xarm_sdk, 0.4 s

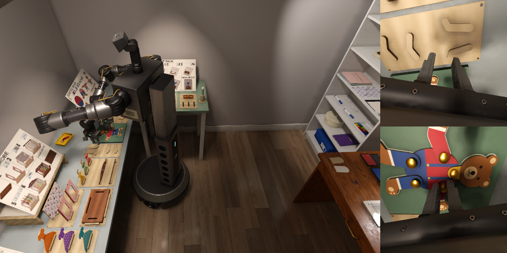R 358 97 20, 0 0 -100, 80 60 0, 14. L 321 288 68, 0 0 -100, 100 2 0, 31. Base. Camera -697 1062 1318, 25 -66 -71, -94 -35 0
right.set_servo_cartesian([358.4, 96.9, 20.1, 180.0, -0.3, 126.6])
right.set_gripper_position(108)
left.set_servo_cartesian([320.8, 288.1, 68.1, 179.9, -0.1, 91.0])
left.set_gripper_position(236)
base.move(0.0, 0.0, 0.0)

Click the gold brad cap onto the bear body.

right.set_servo_cartesian([358.1, 96.6, 17.2, 180.0, -0.3, 126.6])
right.set_gripper_position(223)
left.set_servo_cartesian([320.8, 288.3, 67.8, 179.9, 0.0, 91.0])
base.move(-0.1, 0.0, 0.0)
